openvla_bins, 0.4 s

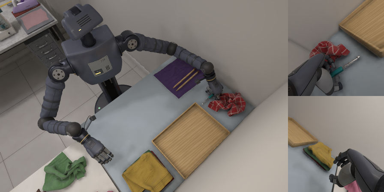R -187 307 892, 46 67 58, 64 20 -74, 35, tips 16 22 124, 21 72 125, 4 72 125, -12 72 121, -27 75 109. L 455 3 1140, 10 50 86, -63 -64 44, 13, tips 18 -27 106, 18 -67 108, 7 -43 74, -10 -40 66, -22 -39 59. Base. Camera 1835, -8 -48 -88

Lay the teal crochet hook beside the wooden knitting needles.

128 128 128 128 128 128 94 128 128 128 128 128 128 128 128 128 128 128 128 128 128 128 128 129 129 128 128 128 30 128 126 128 128 130 128 128 128 128 128 128 128 128 128 128 128 128 128
